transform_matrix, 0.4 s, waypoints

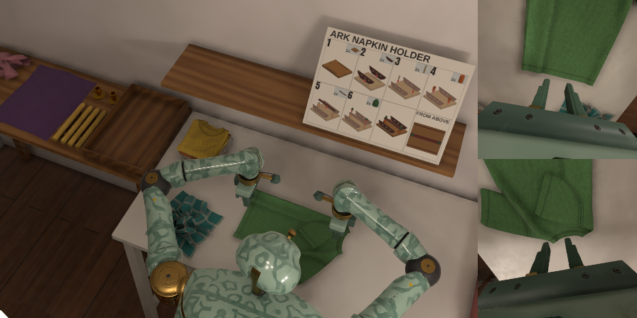R 560 -125 92, 3 0 -100, 100 0 3, 30. L 567 179 93, 3 -1 -100, -100 0 -3, 30. Base. Camera -438 -194 1648, 58 24 -78, 38 -92 1
right matrix: -0.003 0.999 0.034 0.560 1.000 0.004 -0.004 -0.125 -0.005 0.034 -0.999 0.092; gripper: 0.030
left matrix: 0.000 -0.999 0.035 0.567 -1.000 0.000 -0.010 0.179 0.010 -0.035 -0.999 0.093; gripper: 0.030
base: 0.000 0.000 0.000

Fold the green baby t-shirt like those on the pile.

right matrix: -0.003 0.999 0.042 0.478 1.000 0.003 -0.002 -0.088 -0.002 0.042 -0.999 0.085
left matrix: -0.001 -0.998 0.064 0.523 -1.000 0.000 -0.010 0.180 0.010 -0.064 -0.998 0.084; gripper: 0.034
